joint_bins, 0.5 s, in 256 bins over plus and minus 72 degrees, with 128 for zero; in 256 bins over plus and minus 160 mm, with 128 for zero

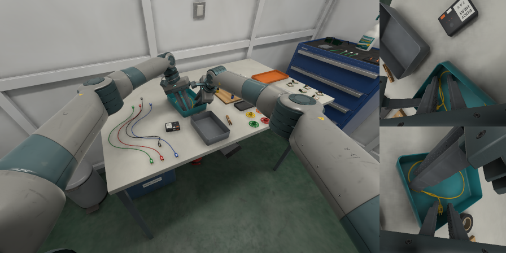R joints 84 -3 -91 42 -97 50 -62, 874 123 30, 44 37 -82, 82 21 53, 21. L joints 83 20 -82 43 104 -84 -160, 799 160 26, -5 -39 -92, 0 92 -39, 21. Torso joints 664. Camera 139 18 534, 71 14 -68, 20 -98 0

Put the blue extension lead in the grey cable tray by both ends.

132 135 127 143 125 130 138 42 131 129 129 127 128 124 128 43 128
